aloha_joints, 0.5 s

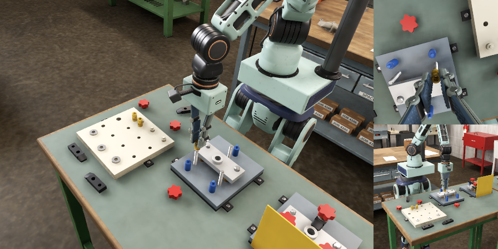R joints -40 29 -41 117 27 44 -17, 450 43 990, -1 0 -100, -1 -100 0, 16. Torso joints 424. Base. Camera 907 434 1543, -55 -53 -65, -73 68 7
[-0.701, 0.504, -0.720, 2.043, 0.474, 0.769, -0.299, 0.11, 0.424, 0.000, 0.000, 0.000]

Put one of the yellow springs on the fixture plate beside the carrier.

[-0.686, 0.520, -0.701, 2.052, 0.493, 0.744, -0.314, 0.00, 0.424, 0.000, 0.000, 0.000]
